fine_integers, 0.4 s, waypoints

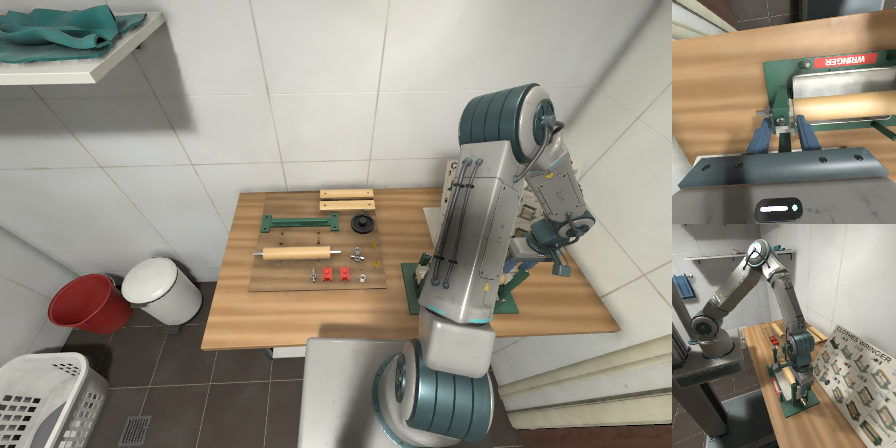R 379 -341 897, -1 -1 -100, -3 100 -1, 36. Base. Camera 0 151 1566, 62 1 -79, 2 -100 0
37938,-34121,89742,537,-31333,86,3562,0,0,0

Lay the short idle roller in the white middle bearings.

38346,-32993,97971,1023,-31341,107,3562,-1,2,0
